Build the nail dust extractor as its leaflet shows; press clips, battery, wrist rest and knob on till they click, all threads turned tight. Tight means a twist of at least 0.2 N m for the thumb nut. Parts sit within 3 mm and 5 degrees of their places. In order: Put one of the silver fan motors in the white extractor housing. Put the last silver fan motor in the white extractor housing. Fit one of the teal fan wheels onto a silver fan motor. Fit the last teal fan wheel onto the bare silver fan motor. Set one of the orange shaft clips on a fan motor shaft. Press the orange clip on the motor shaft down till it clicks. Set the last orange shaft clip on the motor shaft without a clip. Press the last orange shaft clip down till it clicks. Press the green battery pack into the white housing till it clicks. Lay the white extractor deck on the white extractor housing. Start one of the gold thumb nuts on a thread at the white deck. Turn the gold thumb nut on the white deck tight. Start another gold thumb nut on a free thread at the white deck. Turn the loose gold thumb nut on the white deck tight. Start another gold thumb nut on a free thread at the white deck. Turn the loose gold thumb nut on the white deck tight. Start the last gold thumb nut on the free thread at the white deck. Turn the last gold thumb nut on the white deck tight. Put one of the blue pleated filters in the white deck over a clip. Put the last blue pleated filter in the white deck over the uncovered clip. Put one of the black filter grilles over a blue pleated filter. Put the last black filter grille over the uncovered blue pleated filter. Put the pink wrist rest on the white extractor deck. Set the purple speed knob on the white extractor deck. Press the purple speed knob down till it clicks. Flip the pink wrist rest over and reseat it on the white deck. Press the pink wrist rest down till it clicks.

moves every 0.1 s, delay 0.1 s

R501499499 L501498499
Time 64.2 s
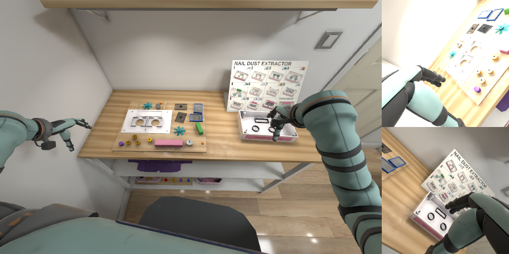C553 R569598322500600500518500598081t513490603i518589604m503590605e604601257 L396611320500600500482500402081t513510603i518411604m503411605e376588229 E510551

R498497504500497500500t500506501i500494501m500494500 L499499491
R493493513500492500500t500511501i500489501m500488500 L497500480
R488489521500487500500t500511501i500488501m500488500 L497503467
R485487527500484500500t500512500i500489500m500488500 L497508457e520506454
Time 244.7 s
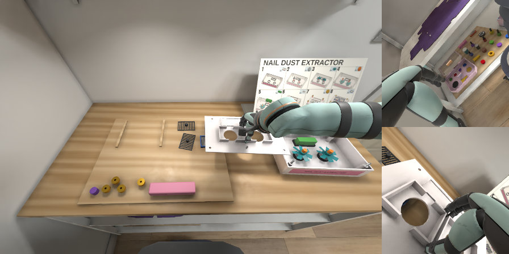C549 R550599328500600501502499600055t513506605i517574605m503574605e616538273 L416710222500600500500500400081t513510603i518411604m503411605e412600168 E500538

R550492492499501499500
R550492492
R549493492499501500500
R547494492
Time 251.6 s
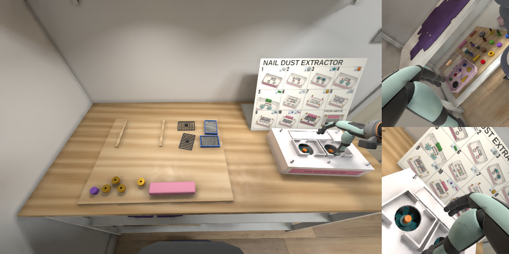C549 R616599318498600501501499600073t513496604i517582605m503583605e630526229 L416710222500600500500500400081t513510603i518411604m503411605e412600168 E500538

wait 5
Ri501502500
Rt500498500i501504500m501502500
Rt500495500i502506500m501505500
Rt500494499i502505499m502506500
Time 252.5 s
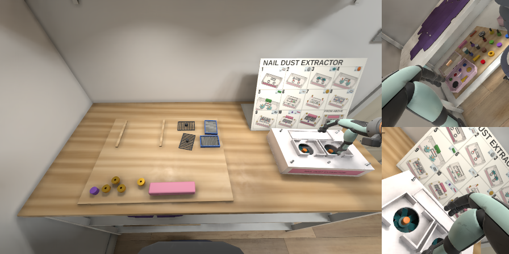C549 R616597318498600500501500600077t513495604i518585605m504583606e629525228 L416710222500600500500500400081t513510603i518411604m503411605e412600168 E500538

Rm501505500
hold
hold
hold
R488499500500496500500t500507501i500499500m500498500
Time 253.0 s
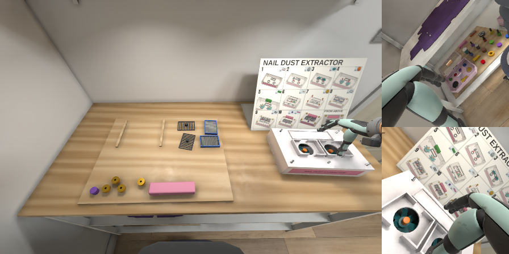C549 R616597318498600500501500600081t513490603i520586605m505589606e629525228 L416710222500600500500500400081t513510603i518411604m503411605e412600168 E500538

R475500501500491500500t500512501i500493500m500492500
R464501502500486500500t500515501i500490500m500489500
R456502502500483500500t500513500m500489500
R453502502500482500500t500512500i501492499m500489500
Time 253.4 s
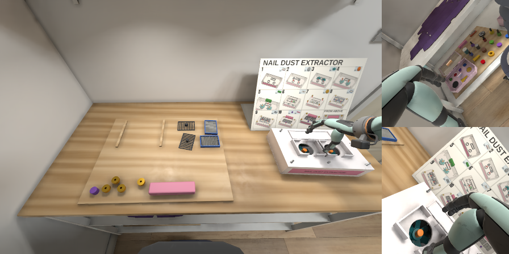C549 R604598319498600500485500599064t513502605i519577606m505581606e630526231 L416710222500600500500500400081t513510603i518411604m503411605e412600168 E500538

R452502503501482500500t500507500i500490500m500488500
R452503503501482501500t500508500i500489500m500488500e498507524
R452503502500481501500t500506500i500499500m500499500e496506527
R452502502500481500500t501519496i500495499m500495498
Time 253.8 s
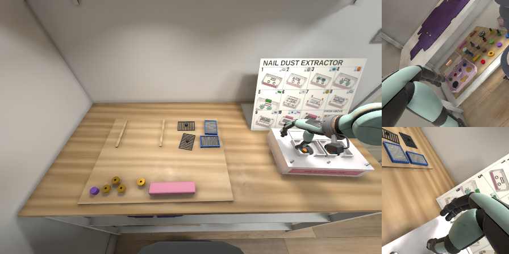C549 R583600321498600500459499591041t513513605i520566606m505567606e630530240 L416710223500600500500500400081t513510603i518411604m503411605e412600168 E500538

R452502502500482500500t500502500i500497500m500496500
R452502502500482501500t501509498i500491499m500491498
R452502502500482501500t499493501i500499500m500498500
R452502502501482500500
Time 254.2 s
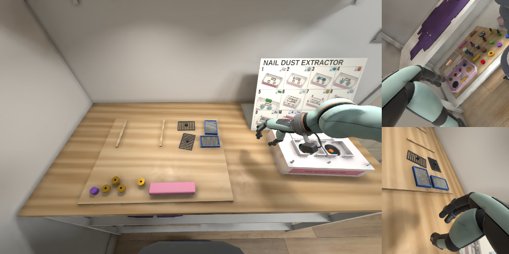C549 R562602322498600499435499576026t513522603i520561605m505562604e627534253 L416710222500600500500500400081t513510603i518411604m503411605e412600168 E500538

R452502502501481500500m500502501
R452502502500482501500
R453503501500482501500e478509534
R453503500501482500500
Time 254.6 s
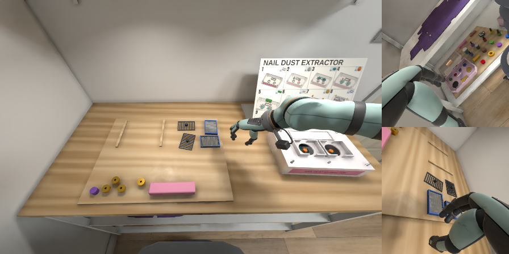C549 R541604323498600499416499555034t512516604i520563605m505563605e620539268 L416710222500600500500500400081t513510603i518411604m503411605e412600168 E500538

R453502498501482500500
R453502495501482500500
R453503492500482500500
R454503489500481501500
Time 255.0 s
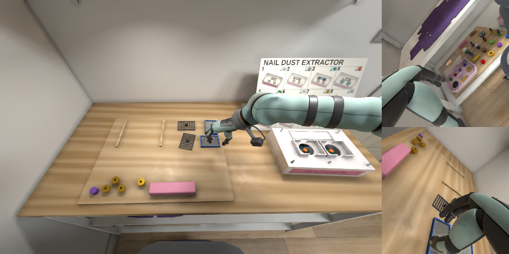C549 R520605322499600499404499529034t512516604i520563605m505563605e608543283 L416710222500600500500500400081t513510603i518411604m503411605e412600168 E500538

R455502487501481501500
R455502484501482500500
R456503481500482500500
R458503479500482500500e463508516
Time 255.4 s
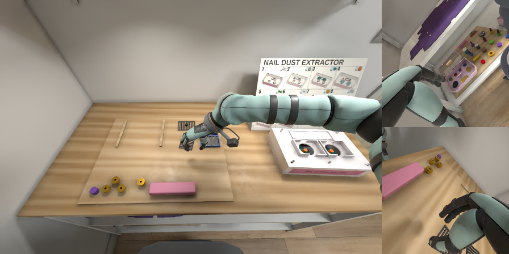C549 R500607316500600499400500501034t512516604i520563605m505563605e593549293 L416710222500600500500500400081t513510603i518411604m503411605e412600168 E500538

R459502477501482501500
R459502476501482501500
R460502475500482500500
R460502475500482500500
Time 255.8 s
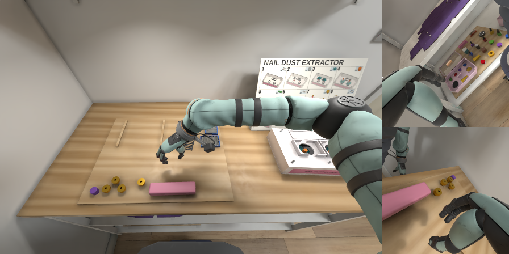C549 R482609307500600499404499473034t512516604i520563605m505563605e576553299 L416710222500600500500500400081t513510603i518411604m503411605e413600168 E500538

R460503476501482500500
R463503477501483500500
R467502479500485501500
R474501483500488501500
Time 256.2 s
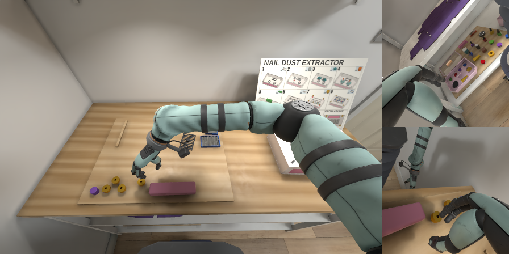C549 R465611297501600500414500449034t512516604i520563605m505563605e557557301 L416710222500600500500500400081t513510603i518411604m503411605e413600168 E500538

R481500488501492500500
R491499493501496500500
hold
R501498499500500501500
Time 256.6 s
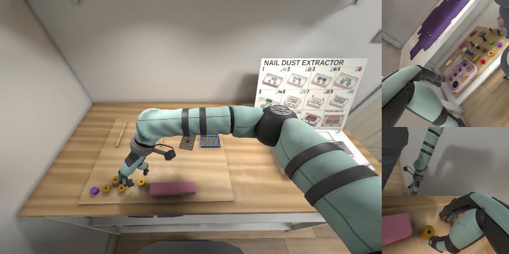C549 R458611293501600500420501440034t512516604i520563605m505563605e546559300 L417710222500600500500500400081t513510603i518411604m503411605e413600168 E500538

hold
R501500499
R501503500
R501507500
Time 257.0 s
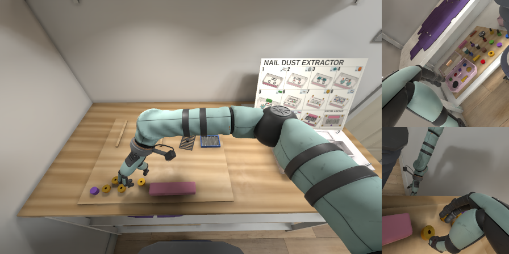C549 R458612293500600500420500440034t512516604i520563605m505563605e546559300 L416710222500600500500500400081t513510603i518411604m503411605e413600168 E500538

R501510499e498504499
R501511499
R501510499
R501509499
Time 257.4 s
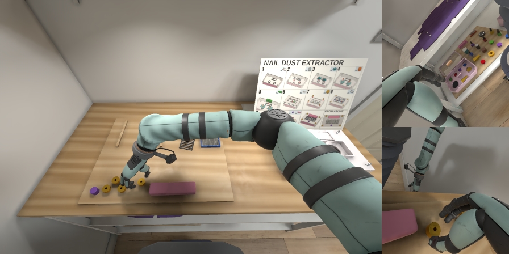C549 R458617293500600500420500440034t512516604i520563605m505563605e546562300 L416710222500600500500500400081t513510603i518411604m503411605e413600168 E500538

R501506500
R501504500
hold
hold
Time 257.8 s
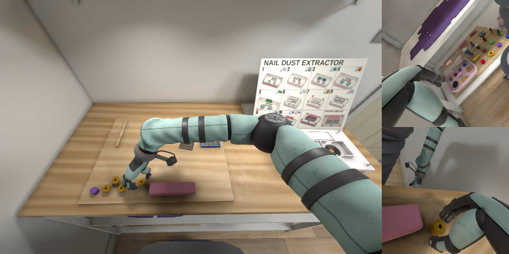C549 R458620293500600500420500440034t512516604i520563605m505563605e545564299 L416710222500600500500500400081t513510603i518411604m503411605e413600168 E500538

hold
hold
hold
R502499499
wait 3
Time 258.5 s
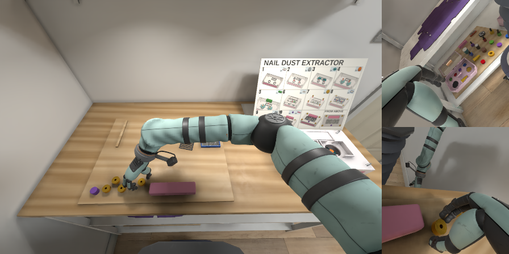C549 R458620293500600500420500440034t512516604i520563605m505563605e546564299 L416710222500600500500500400081t513510603i518411604m503411605e413600168 E500538

Rt500504500i500495500m500495500
hold
Rt500504500m500495500
Rt500504500i500495500m500495500
Rm500495500
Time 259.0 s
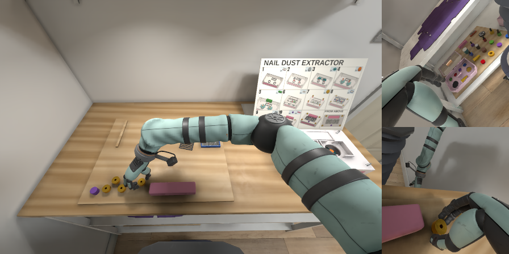C549 R458620293500600500420500440026t512520604i520558605m505558605e546564299 L416710222500600500500500400081t513510603i518411604m503411605e413600168 E500538

Rt500503500i500496500m500495500
Rt500503500i500495500m500495500
Rt500499500i500495500m501500500
Rt500503499i500499499m500499499
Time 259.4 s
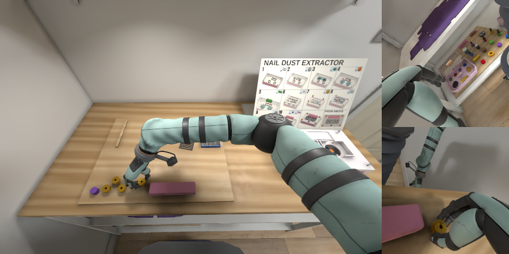C549 R458620293500600500420500440019t512522604i520554606m505553606e546564299 L416710222500600500500500400081t513510603i518411604m503411605e413600168 E500538

Rt501512497i499497498m500496498
Rt502518495i499495498m499493497
Rt501513497i499495499m500494498
R502493500i499493498
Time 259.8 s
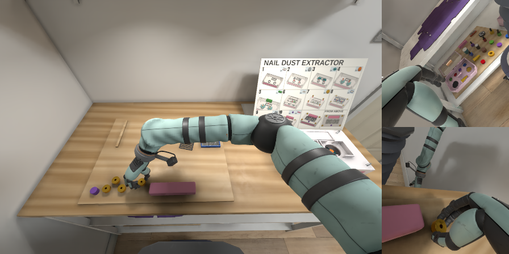C549 R458620293500600500420500440017t513524604i520555605m505553605e546564299 L416710222500600500500500400081t513510603i518411604m503411605e413600168 E500538

R504483500m500493498
R511476505500502500500t501512497
R523472512500507500500
R534475518500511500500t501514496i499493498m500493497
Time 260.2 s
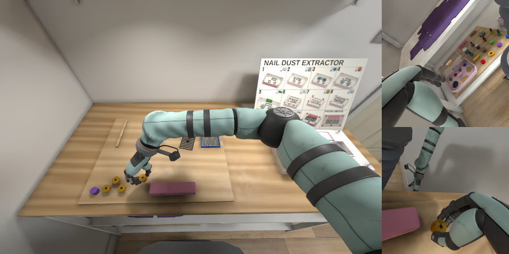C549 R461613295500600500419500442017t513524604i520554605m505552605e549561300 L417710222500600500500500400081t513510603i518411604m503411605e413600168 E500538

R542481522500513500500t501516495i499492498
R546488525500513500500t502517494i499491497m500492496e547488498
R547493526499513500500t502518494i499490497m499491496e546490495
R547495525499513500500
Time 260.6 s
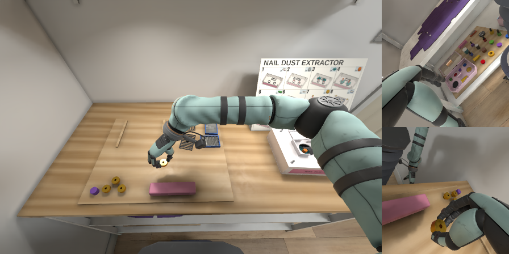C549 R479606305499600500409500459016t513524604i520554605m506552605e567554301 L416710222500600500500500400081t513510603i518411604m503411605e413600168 E500538

R548495525500514499500
R548494524500514499500
R549495521500513500500
R551495517500513500500
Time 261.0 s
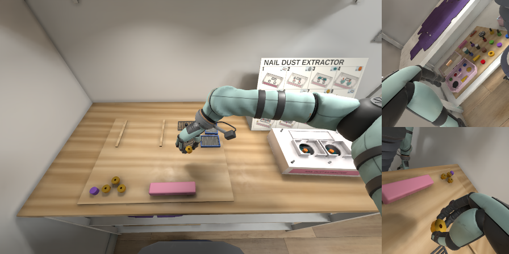C549 R500604316499600500402499479016t513524604i521553605m505552605e587551296 L416710222500600500500500400081t513510603i518411604m503411605e413600168 E500538

R552495513500513499500
R552495508500513499500e537489475
R552494505500514500500e536488471
R553494501500514500500e534489468
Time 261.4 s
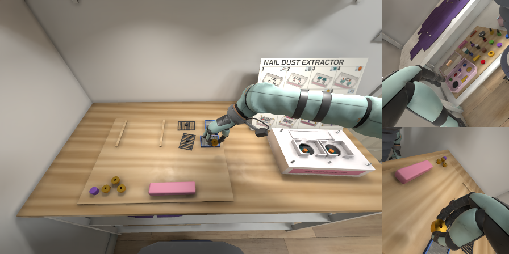C549 R523602321499600500400499499016t513524604i521553605m505552605e604548286 L416710222500600500500500400081t513510603i518411604m503411605e412600168 E500538

R553495496500513499500
R553495493500513499500
R553495492499513500500
R552495491499514500500
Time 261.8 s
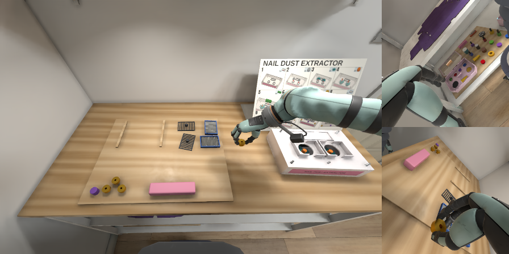C549 R547601320500600501402499520016t513524604i521553605m505552605e619543270 L416710222500600500500500400081t513510603i518411604m503411605e412600168 E500538

R552495491500514499500
R552495491500513499500
R552494491500513500500
R552495491500513500500
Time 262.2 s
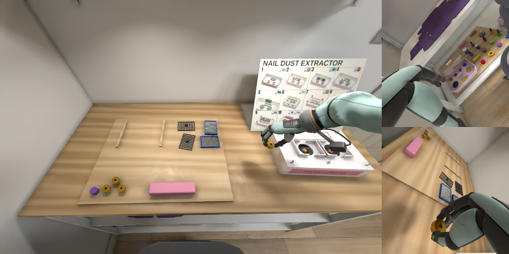C549 R570600316499600500408499540016t513524604i521553605m505552605e628537252 L416710222500600500500500400081t513510603i518411604m503411605e412600169 E500538

R552495490500513499500
R552495491499514499500
R552494491499514500500
R552494490500513500500
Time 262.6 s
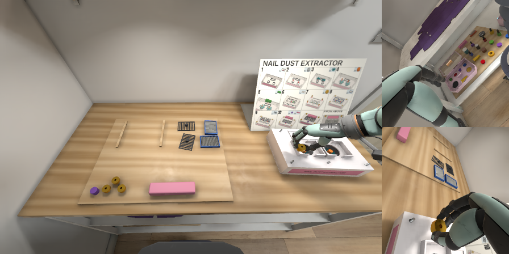C549 R593598313499600500419500558016t513524604i521553605m505552605e630530237 L416710223500600500500500400081t513510603i518411604m503411605e412600169 E500538

R552494490500513499500
R552495491500514499500
R552495491500514499500
R552495491500513499500e499498489
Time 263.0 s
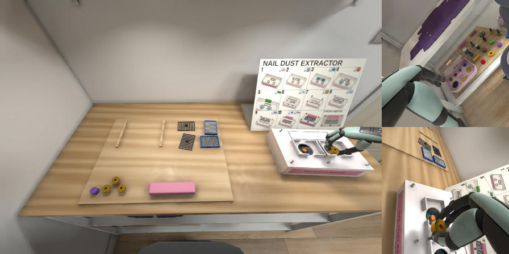C549 R617596309499600500433499574016t513524604i521553605m505552605e629524228 L416710223500600500500500400081t513510603i518411604m503411605e412600169 E500538

R552496490500513500500e501503490
R548498491500513500500e502507492
R543500492500512499500e503509495
R533504494499509499500e503510499
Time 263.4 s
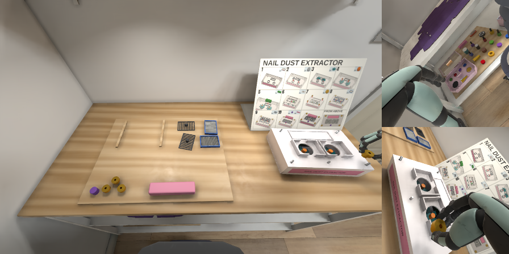C549 R639595305499600501448499586016t513524604i521553605m505552605e629524223 L416710222500600500500500400081t513510603i518411604m503411605e412600168 E500538

R521508496e503510503
R510508498500502499500e502507503
Re501503501
R500499499500500499500
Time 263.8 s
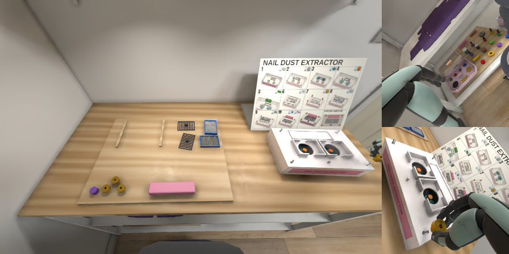C549 R647599303499600500454500589016t513524604i521553605m505552605e630528224 L416710222500600500500500400081t513510603i518411604m503411605e412600168 E500538

hold
hold
R499499500
R499501500
R499503499
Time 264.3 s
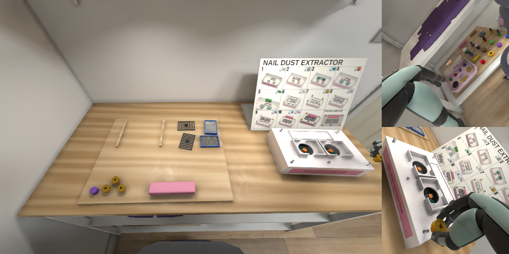C549 R647599303500600500454500589016t513524604i521553605m505552605e630528224 L416710222500600500500500400081t513510603i518411604m503411605e412600168 E500538

R499503499
R499503499
R499503499
R499503499t501518495i497489497
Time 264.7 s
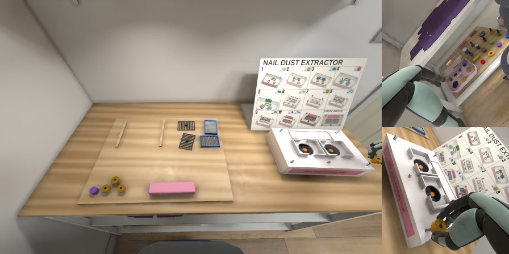C549 R647602303500600500454500589016t513524604i521553605m505552605e630529224 L416710222500600500500500400081t513510603i518411604m503411605e412600168 E500538

R499502500
R499501500
R499502499
R499503499
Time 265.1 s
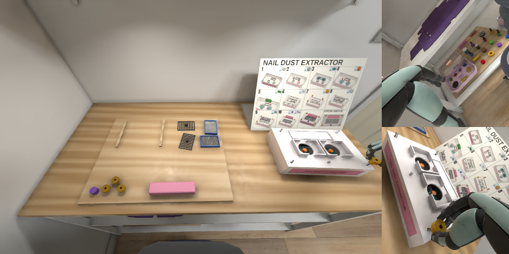C549 R647603303500600500454500589016t512523604i519553605m505551605e630530225 L416710222500600500500500400081t513510603i518411604m503411605e412600168 E500538

R500498500
R500498499
hold
R499499499
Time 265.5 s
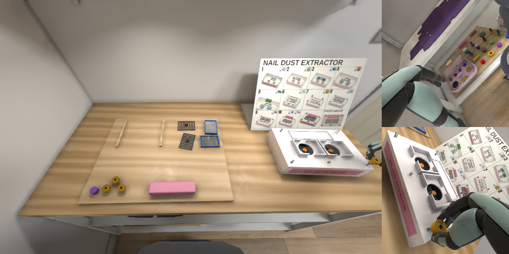C549 R648603303500600500454500589016t512523605i519553605m505551605e631530225 L416710222500600500500500400081t513510603i518411604m503411605e412600168 E500538

Rt502519494i499491497m501493498
hold
hold
R499497499
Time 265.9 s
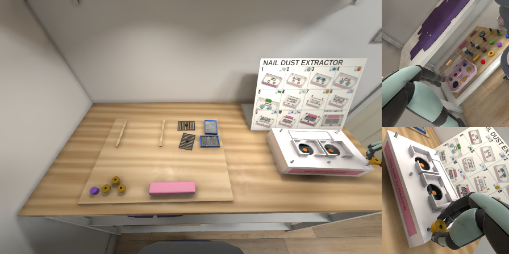C549 R648603303500600500454500589016t512523604i519553605m506552605e631530225 L416710222500600500500500400081t513510603i518411604m503411605e412600168 E500538

R499493499
R499490499
R499489499
R499492500
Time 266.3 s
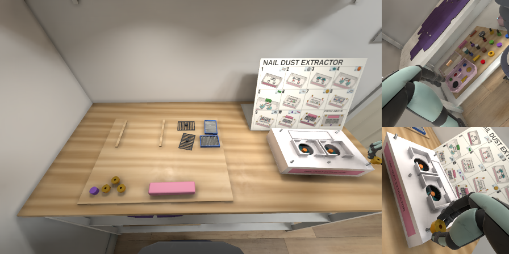C549 R647601303500600500454500589016t512524604i520553605m506552605e630530223 L416710222500600500500500400081t513510603i518411604m503411605e412600168 E500538

hold
hold
R499498499
hold
R498497499
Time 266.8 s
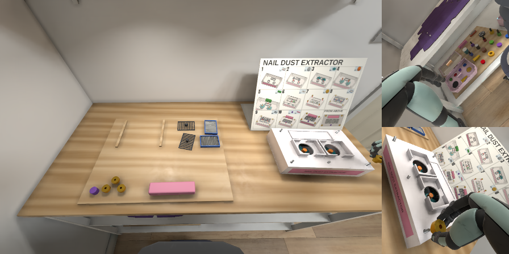C549 R648600303500600500454500589016t512524604i520553605m506552605e630530223 L416710222500600500500500400081t513510603i518411604m503411605e412600168 E500538

R497497499
hold
hold
hold
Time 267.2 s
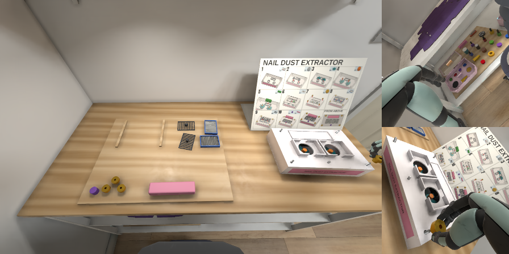C549 R647600303500600500454500589016t512524604i520553605m506552605e630530223 L416710222500600500500500400081t513510603i518411604m503411605e412600168 E500538

R498499500
R498501500t503519493m499492496
R498503499
R499504499
R499503500
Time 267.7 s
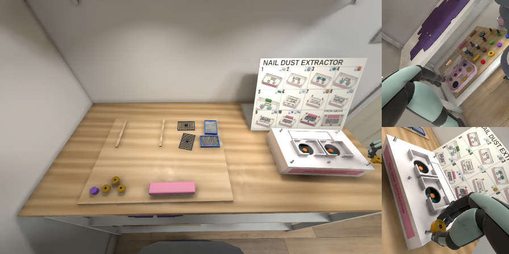C549 R647601303500600500454500589016t512524604i520553605m506552605e630530223 L416710222500600500500500400081t513510603i518411604m503411605e412600168 E500538

R499502500
R499502499
R499502499
R499502500
